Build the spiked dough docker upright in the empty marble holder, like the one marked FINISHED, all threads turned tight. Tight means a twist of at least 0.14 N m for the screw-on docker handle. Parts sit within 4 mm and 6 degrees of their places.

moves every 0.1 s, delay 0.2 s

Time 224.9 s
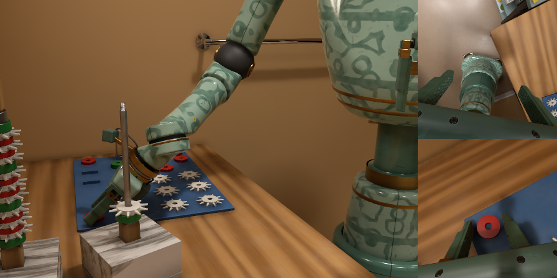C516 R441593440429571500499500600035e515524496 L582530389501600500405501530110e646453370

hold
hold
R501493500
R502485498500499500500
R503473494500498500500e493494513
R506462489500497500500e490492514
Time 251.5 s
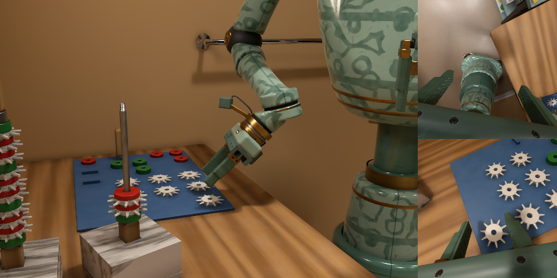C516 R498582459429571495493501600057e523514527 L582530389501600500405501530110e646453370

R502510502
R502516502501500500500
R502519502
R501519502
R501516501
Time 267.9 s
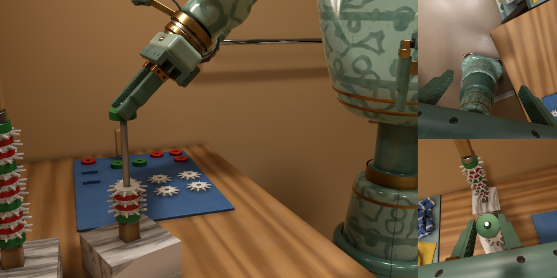C516 R466533396433571477467500594037e494512478 L582530389501600500405501530110e646453370

R500542500e518513506
R501538500e516511504
R502527501e511507503
R501515501499500500512
R500506501
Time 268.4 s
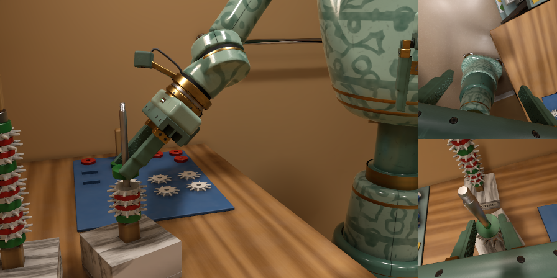C516 R466556397433571477467500594037e505520482 L582530389501600500405501530110e646453370

R501502500
R501500500
hold
hold
R506498502
R512496505
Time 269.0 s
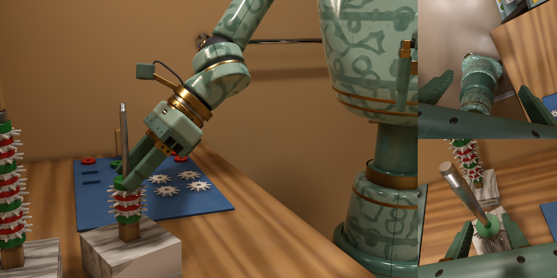C516 R466558397433571476467500594049e506520482 L582530389501600500405501530110e646453370

R518496512
R520497519500500500508
R511503529e498497527
R498511538
R488516544
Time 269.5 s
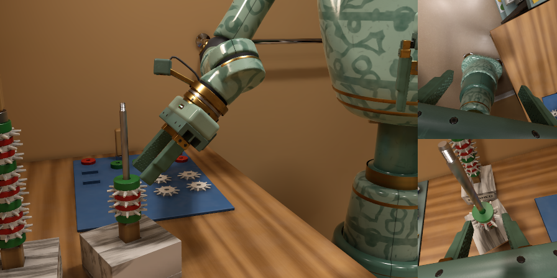C516 R474557403433571476466501594057e506520491 L582530389501600500405501530110e646453370

R485519547501501500500
R484519548501503500500
R484519547500506500500e502487535
R484519548500508500500e503488530
R484518548501509501500e506490526
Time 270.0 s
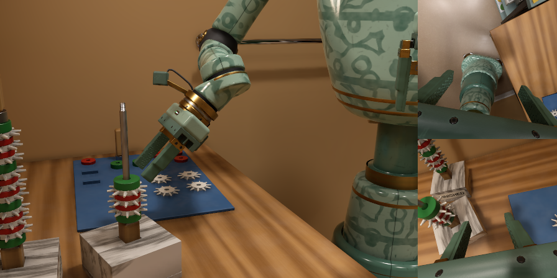C516 R469565425433571478468500595057e506516509 L582530389501600500405501530110e646453370

R484518548501510501500
R484519547500510500500
R485518546500509500500
R486517543501508500500
R490513533501507500500e505495510
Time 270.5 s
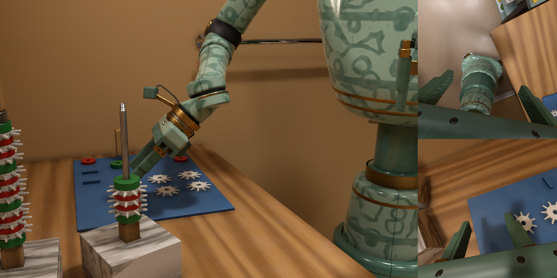C516 R460576451430571489484500599057e510510523 L582530389501600500405501530110e646453370

R493508522500505500500e502497506
R496503511e501498503
hold
hold
hold
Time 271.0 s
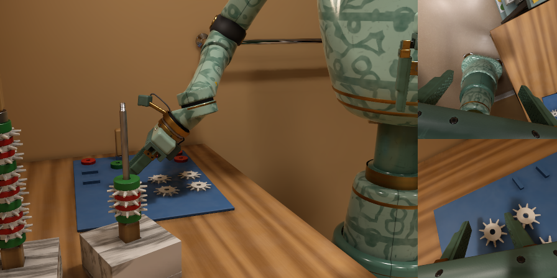C516 R455582466430571496495500600057e513507529 L582530389501600500405501530110e646453370

hold
hold
R501500499
hold
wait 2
R501504501
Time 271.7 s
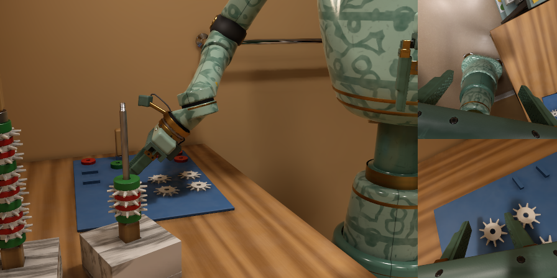C516 R455582466430571496495500600057e513508529 L582530389501600500405501530110e646453370

R501510501500500501500
R501516501
R501519501
R501518501
R501515501
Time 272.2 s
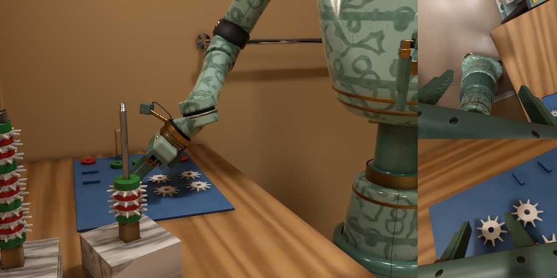C516 R455588466429570496495500600057e516511526 L582530389501600500405501530110e646453370

R500510500
R500506500
R501503500
hold
hold
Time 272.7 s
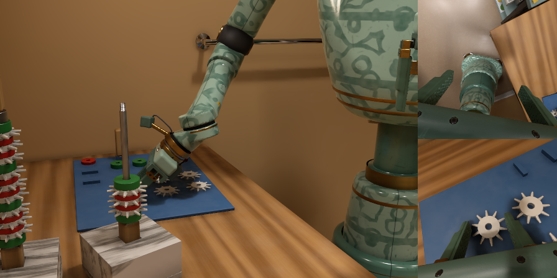C516 R455593467429570496495500600057e517514524 L582530389501600500405501530110e646453370

R500499501500500500460
R500499501500500500460
R500500500500500500463
R500501500
hold
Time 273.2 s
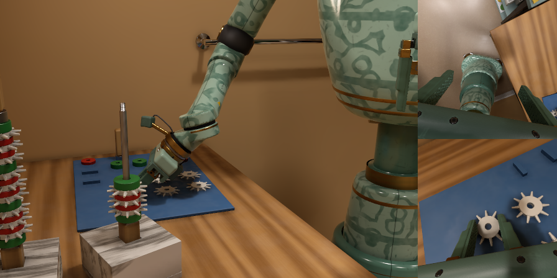C516 R455593467429570496495500600035e518514524 L582530389501600500405501530110e646453370

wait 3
R500495499
R500487497
R501475490500498500500e488490507
R503466483500497500500e484487506
R504461475500496500500
R504458469500496500500
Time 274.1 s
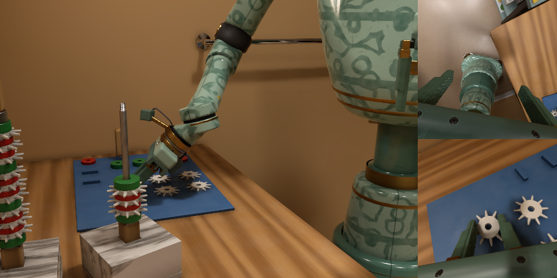C516 R456587464429570495493500600035e515511526 L582530389501600500405501530110e646453370

R505457467500495500500
R505457466500494500500e477492489
R505458466500494500500e475492486
R505458466500495499500e476493482
R505457466500495499500e476493479
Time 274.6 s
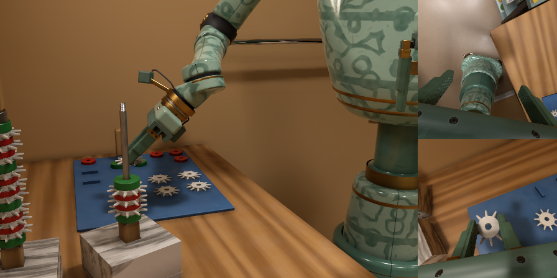C516 R458565448430570489484500599035e505506524 L582530389501600500405501530110e646453370

R505457466500495500500e476492476
R506458466500495500500e476491473
R506458466500494500500e476489470
R506459466499494500500e478489468
R506460465499495500500e480490465
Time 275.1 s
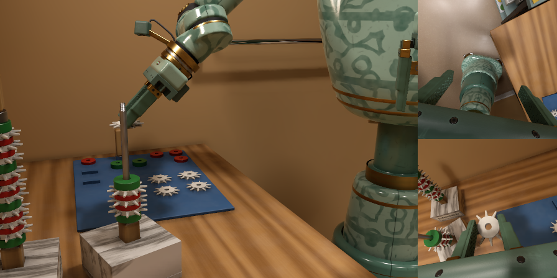C516 R462539428432571482474499597035e489501508 L582530389501600500405501530110e646453370

R506468463500496499500
R506478461500497499500
R507488461499498500500
R507496463
R506502472
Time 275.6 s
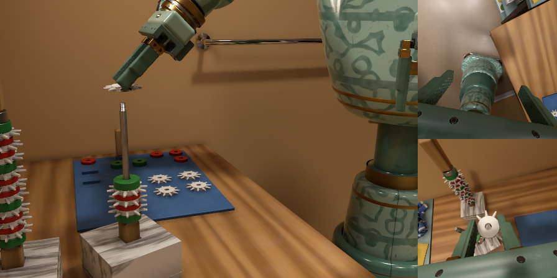C516 R465522408434571477467499594035e483499487 L582530389501600500405501530110e646453370

R504505482
R502505492
R501504498
hold
R500501500
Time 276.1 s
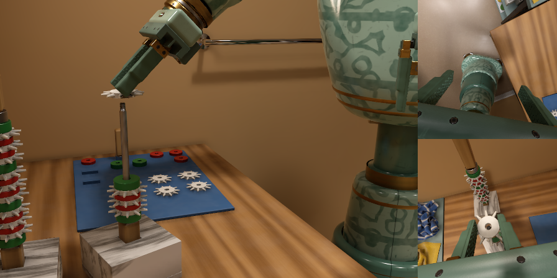C516 R466524397433571477467500594035e486503478 L582530389501600500405501530110e646453370

hold
hold
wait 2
R500499501
R500499502
hold
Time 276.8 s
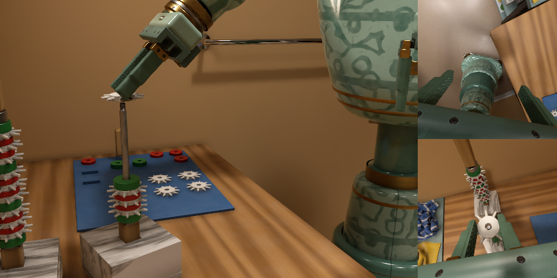C516 R466525397433571476467500594035e486503478 L582530389501600500405501530110e646453370

hold
hold
R500500499
hold
R500502499
R500504499
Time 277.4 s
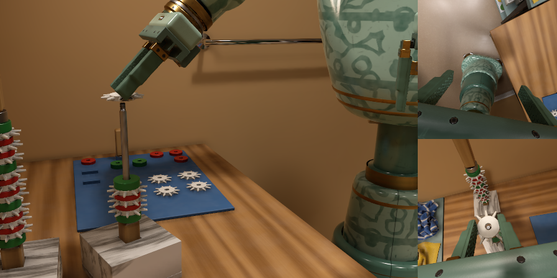C516 R466525397433571476467500594035e486503478 L582530389501600500405501530110e646453370

R500508499e501501501
R500511500e503503502
R500519501e508509504
R501527501e512513506
R501534500e514515506
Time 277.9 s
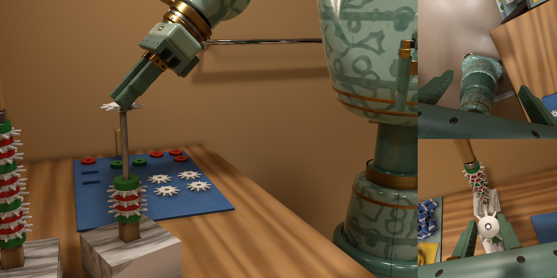C516 R466529396433571476467500594035e487504478 L582530389501600500405501530110e646453370

R501538500
R501538501
R501535501
R501525501
R501514501500500500522
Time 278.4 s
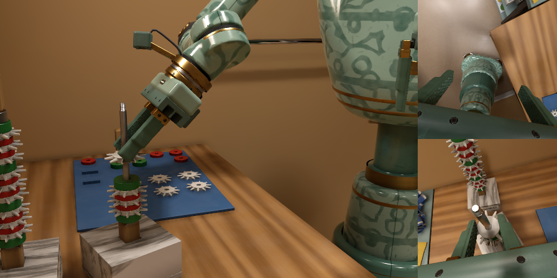C516 R466551396433571476467500594035e497514481 L582530389501600500405501530110e646453370

R500505500
R500501500
hold
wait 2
R506498503
R513496506
